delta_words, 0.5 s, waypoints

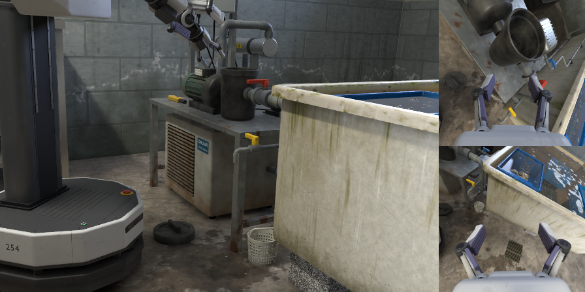R -33 -7 1061, 69 51 52, 72 -36 -59, 96. L -18 105 1822, 50 71 50, 85 -52 -12, 65. Camera 863, 1 24 97, 100 -4 0

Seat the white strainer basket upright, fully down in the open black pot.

R away 1 tipaway 0 L right 14 down 102 near 114 tipaway 10 cw 33 tipleft 6 close 6
